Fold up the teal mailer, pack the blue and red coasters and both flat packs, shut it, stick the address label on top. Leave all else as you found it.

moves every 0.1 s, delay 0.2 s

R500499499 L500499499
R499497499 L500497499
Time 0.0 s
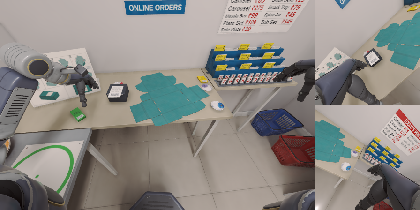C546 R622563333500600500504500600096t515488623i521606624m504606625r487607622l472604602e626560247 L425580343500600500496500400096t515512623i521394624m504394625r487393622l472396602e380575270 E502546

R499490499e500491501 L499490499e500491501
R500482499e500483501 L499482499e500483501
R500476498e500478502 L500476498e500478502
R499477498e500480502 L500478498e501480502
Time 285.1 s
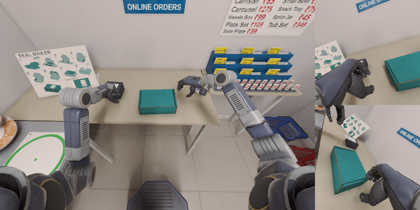C550 R537613369482597516429476566047t515516624i521578625m504578625r488578622l473580609e598598281 L446606351530592523523517404031t515476625i521430625m504430625r487429621l473428609e426623265 E500550

R500499498
hold
R500499499
B500499501
B499495511
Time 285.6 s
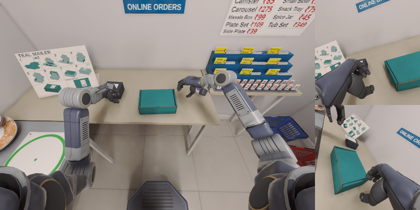C550 R537613369482597516429476566047t515516624i521578625m504578625r488578622l473580609e598598280 L446606351530592523523517404031t515476625i521430625m504430625r487429621l473428609e426623265 E500550

B499486528
B498477545
B498473553
B498474552
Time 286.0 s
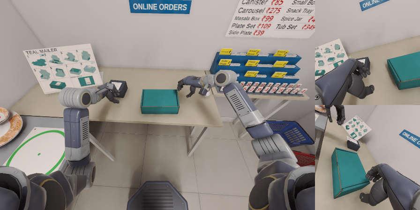C550 R538613369483597516429476566047t515516624i521578625m504578625r488578622l473580609e599598279 L446606351530592523523517404031t515476625i521430625m504430625r487429621l473428609e427623266 E500550

B498478543
B499486527
hold
hold
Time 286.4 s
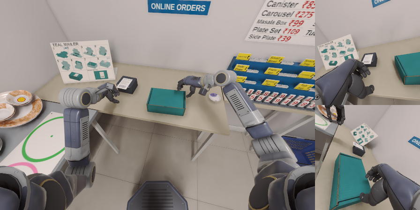C550 R537613369482597516429476566047t515516624i521578625m504578625r488578622l473580609e597598281 L445605351530593524523517404031t515476625i521430625m504430625r487429621l473428609e425623265 E500550

hold
hold
R502499498500500500500
hold
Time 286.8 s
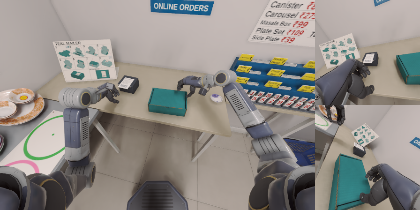C550 R537613369483597516429476566047t515516624i521578625m504578625r488578622l473580609e599598280 L446606351530592523523517404031t515476625i521430625m504430625r487429621l473428609e427623265 E500550

hold
hold
hold
L494501507506503503500t500497500m500501500r500502500l500502500
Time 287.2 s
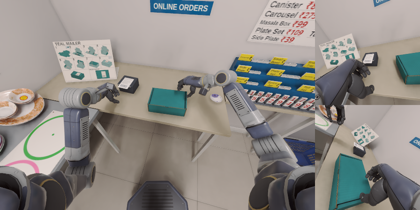C550 R537613369482597516429476566047t515516624i521578625m504578625r488578622l473580609e598597281 L446606351530592523523517404031t515476625i521430625m504430625r487429621l473428609e426623265 E500550

L490502516513507506500t501493499i500503500m500502500
L488503519515508507500t500497500i500501500m500501500l500501500
L488503519515508507500t500501500i500501500
L488503519515508507500
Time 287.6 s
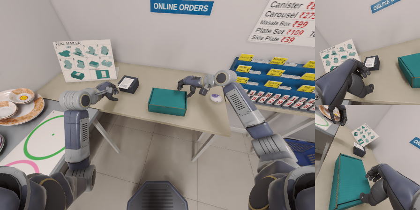C550 R537613369482597516429476566047t515516624i521578625m504578625r488578622l473580609e598597281 L443606356527591533515530406026t515472624i521432625m504432625r487431621l473429609e427624262 E500550

L488503519515508507500
L488503519515508507500t500501500
L488504518515508507500
L488504518515508507500
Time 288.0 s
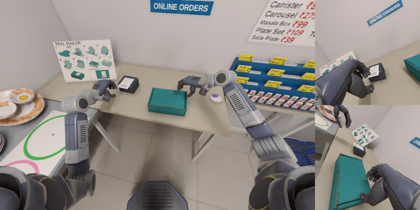C550 R537613369482597516429476566047t515516624i521578625m504578625r488578622l473580609e598597281 L437608366522584549499551414028t515474624i521432625m504431625r487431621l473429609e427626258 E500550

L488505519515508506500
L492511518516506504500
L495519516517504502500
L500526513516502499500
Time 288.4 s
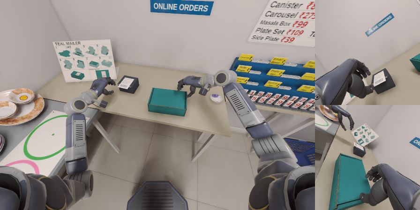C550 R537613369482597516429476566047t515516624i521578625m504578625r488578622l473580609e598597281 L432610376522573565483568429028t515475624i521432625m504431625r487431621l473429609e426626257 E500550

L503530512515500497500
L506532516513500497500
L508534525512500497500
L507526524509500498500
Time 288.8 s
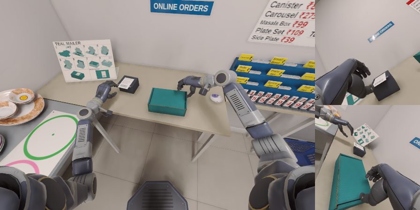C550 R537613369483597516429476566047t515516624i521578625m504578625r488578622l473580609e599597281 L433622383525556579484583446028t515475624i521432625m504431625r487431621l473429609e429627255 E500550

L503512512504499499500
hold
hold
hold
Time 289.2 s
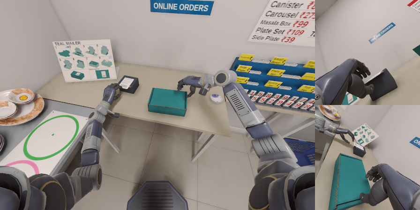C550 R537613369483597516429476566047t515516624i521578625m504578625r488578622l473580609e598597280 L435631391526547584486588455028t515475624i521432625m504431625r487431621l473429609e432625262 E500550

hold
L504501512
L507502523
L507502523
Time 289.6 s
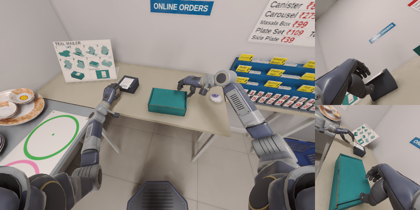C550 R537613369483597516429476566047t515516624i521578625m504578625r488578622l473580609e599597281 L435631392526547584487588455028t515475624i521432625m504431625r487431621l473429609e432626262 E500550

L506502517
L503500509
hold
hold
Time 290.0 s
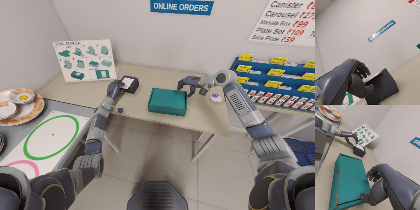C550 R537613369482597516429476566047t515516624i521578625m504578625r488578622l473580609e598597280 L438632400526547584487588455028t515475624i521432625m504431625r487431621l473429609e432622271 E500550

L500500498t500496500i500504500m500504500r500504500l500504500
Lt500495500m500505500r500505500l500505500
Li500505500m500505500r500505500l500505500
Lt500496500i500505500m500505500r500505500l500505500
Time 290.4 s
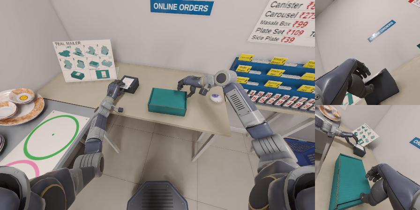C550 R537613369483597516429476566047t515516624i521578625m504578625r488578622l473580609e599597280 L438632401526547584486588455024t515473624i521434625m504434625r487434621l473431609e432621273 E500550

Lt500496500i500505500m500505500r500505500l500505500
Lt500496500i500505500m500505500r500505500l500505500
Lt500496500i500505500m500505500r500505500l500506500
Lt500496500i500505500m500505500r500505500l500506500
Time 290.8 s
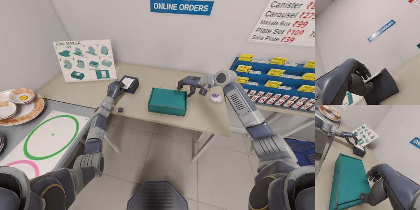C550 R537613369482597516429476566047t515516624i521578625m504578625r488578622l473580609e598597280 L438632401526547584486588455012t515467624i521440625m504440625r487440622l473438609e432621272 E500550

Lt500496500i500505500m500505500r500505500l500506500
Lt500495500i500506500m500501500r500505500l500505500
L500499499t500495500i499500500m500500499
L500494500t500494500
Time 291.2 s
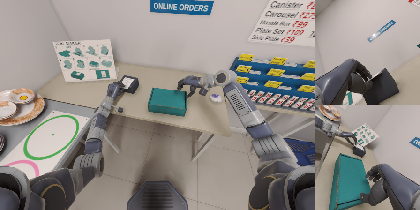C550 R537613369482597516429476566047t515516624i521578625m504578625r488578622l473580609e598597280 L438632401526547584486588455004t515463624i521445626m504445626r487446622l473444609e432621273 E500550

L500489502t500495498i499506498m500503499l500504500
L501485504t501490496i500509498m500504499r500502499
L502482505t501485493i500511496m500505498r501503499
L502480505t501483493e493496505
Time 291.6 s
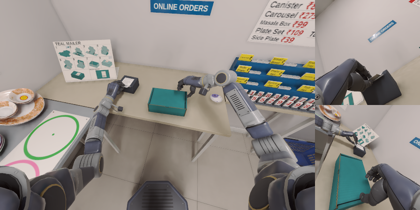C550 R537613369482597516429476566047t515516624i521578625m504578625r488578622l473580609e598597281 L438629402526547584486588455000t516460625i521447626m504446625r487448622l472449610e432621273 E500550

L502477506i499509496m500505498e492495506
L502474507i499510496r500501499e493493509
L503470508e492492510
L503461507e487490510
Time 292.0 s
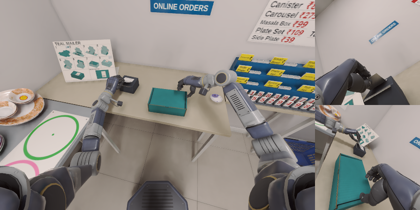C550 R537613369482597516429476566047t515516624i521578625m504578625r488578622l473580609e599597280 L439620405526547584487588455000t516459624i521448625m504447625r488450621l473451610e430620274 E500550

L502457505e483489509
L500471502501500500500e488492507
hold
hold
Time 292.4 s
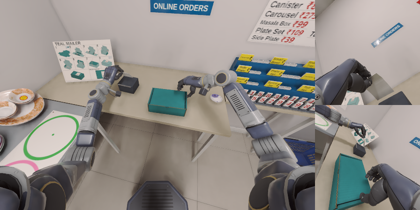C550 R537613369482597516429476566047t515516624i521578625m504578625r488578622l473580609e598597280 L440604408526547584486588455000t516459624i522449625m503447625r488451620l473451610e424616278 E500550

hold
R501503506498495497500 L520499489500499500500
R502506513496490495500 L540499480500498500500
R502506516496489494500 L547499477500498500500
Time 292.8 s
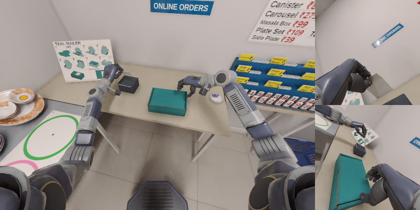C550 R537613369482597516429476566047t515516624i521578625m504578625r488578622l473580609e599597280 L440603408526547585486588455000t516459624i522449625m503447625r488451620l473451610e423615278 E500550

R502507516496489494500 L547498477500498500500
R501507515496489494500 L546498477500498500500
R500505514497490494500 L545498477500498500500e491498497
R500502508498494496500 L544498477500498500500t502485494i498510496e501500499
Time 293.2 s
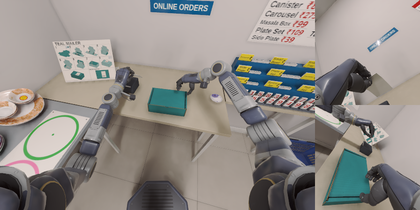C550 R538617376490599506416488553047t515516624i521578625m504578625r488578622l473580609e594590291 L462603398523547585488588455000t516459624i522449625m503447625r488451620l473451610e425620271 E500550

L546499477e509503501
L547499477500498500500e514504502
L547499477e516503504
L545499477500498500500e517502506
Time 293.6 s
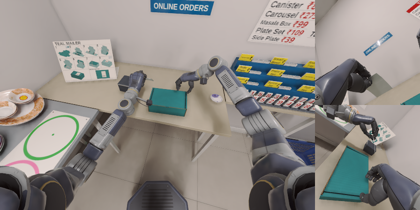C550 R539618379494600503412494547047t515516624i521578625m504578625r488578622l473580609e590584297 L482603389520547586489588454000t516459624i521448625m503448625r488451620l473451610e425620270 E500550

L545499477500498500500
L545499477500498500500
R499499499 L543500478500498500500t502486495m501505498
L534505483500498500500
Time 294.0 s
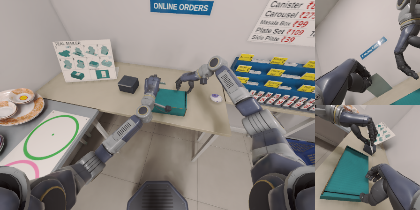C550 R539618379494600503412493547047t515516624i521578625m504578625r488578622l473580609e590585297 L502603379517547586491588454000t516459624i521448625m503448625r488451620l473451610e432622272 E500550

L523510488
L511513494
L502515497
L498515498
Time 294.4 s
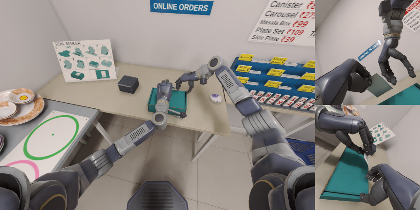C550 R539618379494600503412493547047t515516624i521578625m504578625r488578622l473580609e590585297 L516606372515547587492588453000t516459624i521449625m504448625r488451620l473451610e439621275 E500550

L498514496e497500498
L498513494
L498512493
L498512492
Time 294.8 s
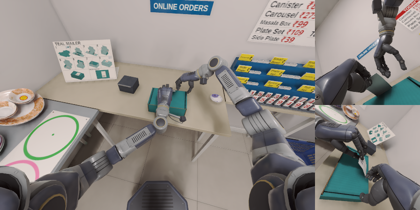C550 R539618379494600503412493547047t515516624i521578625m504578625r488578622l473580609e590585297 L516613371515547587492588453000t516459624i521449625m504448625r488451620l473451610e439622273 E500550

L498512491
L498512491
L498511492
L498506495
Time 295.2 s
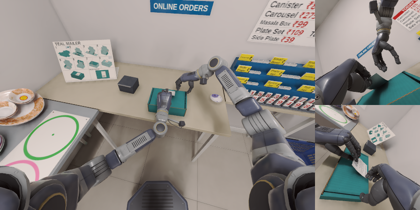C550 R539618379494600503412493547047t515516624i521578625m504578625r488578622l473580609e590585297 L515619368515547587492588453000t516459624i521449625m504448625r488451620l473451610e439624269 E500550

hold
hold
L500500499i499511496m500506497
hold
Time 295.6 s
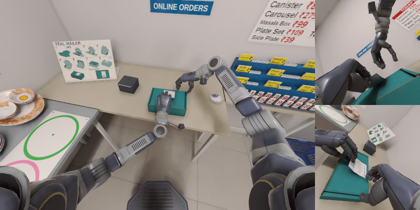C550 R539618379494600503412493547047t515516624i521578625m504578625r488578622l473580609e590585297 L515621366515547587492588453000t516459624i521449625m504448625r488451620l473451610e438625267 E500550

R492501499500498499500 L499499499
R480505500499495497500
R471507500498494495500
R468507500498494495500
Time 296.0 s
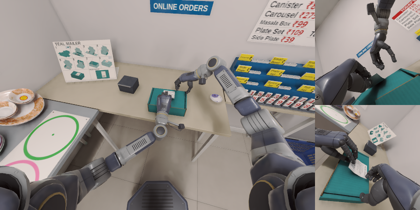C550 R536619380495600503411494545047t515516624i521578625m504578625r488578622l473580609e589585298 L515621366515547587492588453000t516459624i522449626m504449625r488451620l473451610e438625267 E500550

R476511500498495496500
R489517499499497498500e490499505
R498519499
R501518499
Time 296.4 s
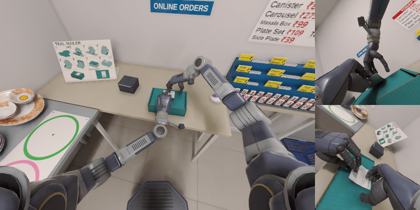C550 R526624380502600499407502537047t515516624i521578625m504578625r488578622l473580609e581583303 L515621366515547587492588453000t516459624i522449626m504449625r488451620l473451610e439625267 E500550

R500513499 Lt501492498i499506498m501503499
R501512498 Lt500499500i500499500m500499500
Ri501501500m500502501 Lt500501500i500498500m500498500r500498500l500498500
Ri501502501m500503501 Lt500502500i500496501m499497500r500497500l500497500
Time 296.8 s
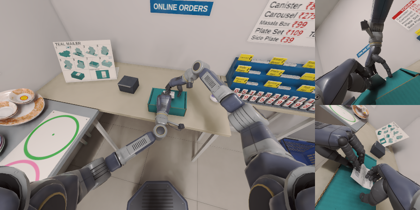C550 R525628381500600501407500537045t515516624i521576625m504576624r488578622l473580609e580584304 L515621367515547587492588453000t516460625i522449626m504449625r488451620l473451610e438625268 E500550

Lt500503499i500496500m500496500r500495500l500496500
Rm500504502 Lt500508499i500490499m500492500r500492500l500488500
Ri501503501 Lt500512499i500487500m500489500r500491500l500484500
Lt499512499i500491500r500490501
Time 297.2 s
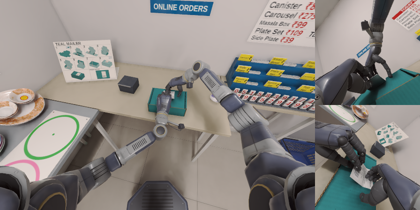C550 R525628381499600501407499537045t515516624i521576625m504576624r488578622l473580609e580584304 L515621367515547587492588453005t516464625i522445626m503444625r488447620l473447609e439625268 E500550

Rm499505502 Lt499509499i499496500r500492501
hold
Ri500504501
Rm499505502 Lt499499500m501500500
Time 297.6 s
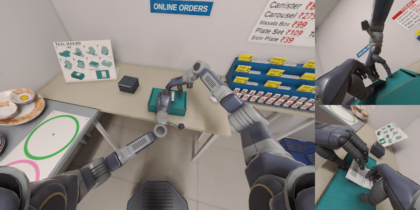C550 R525628381499600501407499537045t515516624i521576625m504576625r488578622l473580609e580584304 L515621367515547587492588453029t515478624i521434626m503435625r488435621l473432609e438625268 E500550

Rm500505502 Lt499498501
Rm500505502 Lt499497501
Ri501505501 Lt500496501
hold
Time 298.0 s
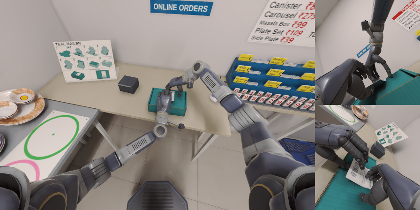C550 R525628381499600501407499537046t515516624i521577625m504578625r488578622l473580609e580585304 L515621367516547587492588454029t515478624i521434625m504434625r488434621l473432609e438625268 E500550

Rm500504502 Lt500497500
L498501502
Ri500505500
L498500502
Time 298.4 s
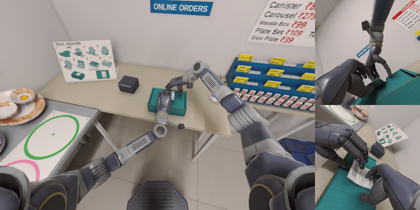C550 R525628381499600501407499537047t515516624i521577626m504578625r488578622l473580609e580585304 L515621367515547587492588453025t515474625i521434625m504434625r488434621l473432609e438625268 E500550

L498500501
Ri500505500
Rm500503503 Lt498500499
Ri500505501 L498500495
